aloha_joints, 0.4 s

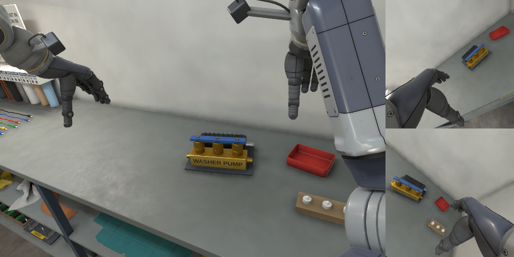R joints 24 94 -31 74 45 -115 24, 570 -205 381, 0 0 -100, 100 0 0, 96, tips 15 -12 123, 21 106 124, 4 106 125, -13 107 122, -28 104 102. L joints 51 100 -42 98 79 -110 42, 464 235 362, 0 0 -100, -100 0 0, 96, tips 15 12 123, 21 -106 124, 4 -106 125, -13 -107 122, -28 -104 102. Torso joints 588. Base. Camera 103 -225 594, 76 41 -51, 41 -91 -11
[0.896, 1.749, -0.739, 1.713, 1.377, -1.921, 0.731, 1.00, 0.015, 0.012, 0.123, 0.021, -0.106, 0.124, 0.004, -0.106, 0.125, -0.013, -0.107, 0.122, -0.028, -0.104, 0.102, 0.418, 1.645, -0.546, 1.288, 0.793, -2.014, 0.419, 1.00, 0.015, -0.012, 0.123, 0.021, 0.106, 0.124, 0.004, 0.106, 0.125, -0.013, 0.107, 0.122, -0.028, 0.104, 0.102, 0.588, 0.000, 0.000, 0.000]

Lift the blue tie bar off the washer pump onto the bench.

[0.897, 1.752, -0.734, 1.718, 1.381, -1.926, 0.736, 1.00, 0.015, 0.012, 0.123, 0.021, -0.106, 0.124, 0.004, -0.106, 0.125, -0.013, -0.107, 0.122, -0.028, -0.104, 0.102, 0.422, 1.645, -0.542, 1.296, 0.795, -2.020, 0.421, 1.00, 0.015, -0.012, 0.123, 0.021, 0.106, 0.124, 0.004, 0.106, 0.125, -0.013, 0.107, 0.122, -0.028, 0.104, 0.102, 0.588, 0.089, 0.065, -0.087]
